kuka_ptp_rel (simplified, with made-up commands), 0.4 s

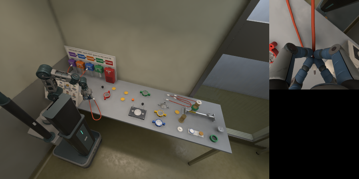R joints 86 66 -2 130 -5 53 -140, -159 -309 112, 4 -4 -100, 99 -15 4, 10, tips 0 -17 154, 11 0 152, 0 12 152, -13 0 153. Torso joints 593. Base. Camera -811 338 1183, 15 -65 -75, -96 -29 6

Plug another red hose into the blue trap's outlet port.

PTP_REL {A1 -5.23, A2 -6.40, A3 -4.62, A4 -16.81, A5 14.18, A6 13.66, A7 13.98}
GRIP(0.0)
SET_thumb({thumb_x 0.0, thumb_y 10.6, thumb_z -5.7})
SET_index({index_x -14.4, index_y 0.0, index_z -10.5})
SET_middle({middle_x 0.0, middle_y -13.4, middle_z -10.5})
SET_ring({ring_x 13.7, ring_y 0.0, ring_z -10.6})
